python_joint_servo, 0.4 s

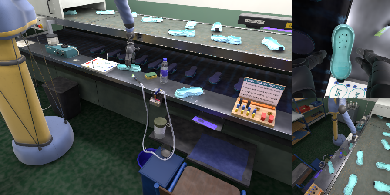R joints 31 94 -85 89 -36 4 -77, 320 -882 817, 0 0 -100, -96 26 0, 89, tips 0 -56 176, 15 55 178, -15 55 178. Torso joints 916. Base. Camera -1387 -1117 1562, 83 4 -55, 6 -100 1
arm.servo_j([0.543, 1.634, -1.488, 1.551, -0.627, 0.069, -1.348])
arm.gripper.move(0.089)
arm.move_thumb(0.000, -0.056, 0.176)
arm.move_index(0.015, 0.055, 0.178)
arm.move_middle(-0.015, 0.055, 0.178)
torso.move(0.916)
base.move(0.000, 0.000, 0.000)

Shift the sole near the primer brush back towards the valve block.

arm.servo_j([0.516, 1.586, -1.506, 1.506, -0.577, 0.065, -1.324])
arm.gripper.move(0.090)
arm.move_thumb(0.000, -0.057, 0.176)
